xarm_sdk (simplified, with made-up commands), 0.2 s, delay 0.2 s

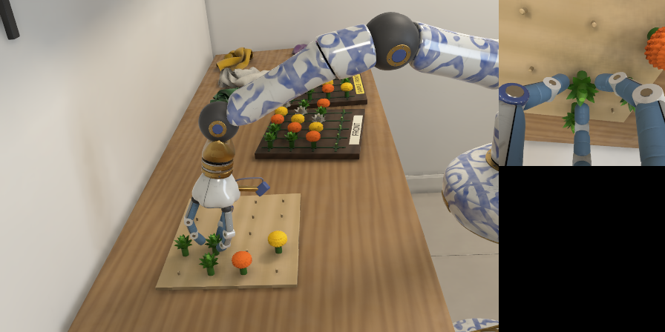R 699 154 47, 17 3 -98, 34 94 9, 33, tips 0 -24 147, 21 13 147, -22 13 147. Base. Camera 469 1045 663, 14 -88 -45, -99 -10 -11
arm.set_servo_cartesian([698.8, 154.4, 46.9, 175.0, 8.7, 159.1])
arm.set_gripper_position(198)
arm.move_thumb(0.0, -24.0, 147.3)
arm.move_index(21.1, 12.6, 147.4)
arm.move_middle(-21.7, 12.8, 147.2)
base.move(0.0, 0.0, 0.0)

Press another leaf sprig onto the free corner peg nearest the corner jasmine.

arm.set_servo_cartesian([698.5, 154.5, 49.8, 175.0, 8.7, 159.1])
arm.set_gripper_position(90)
arm.move_thumb(0.0, -5.3, 137.8)
arm.move_index(-3.5, -1.8, 132.9)
arm.move_middle(2.2, -1.6, 132.9)
base.move(0.1, 0.2, 0.0)
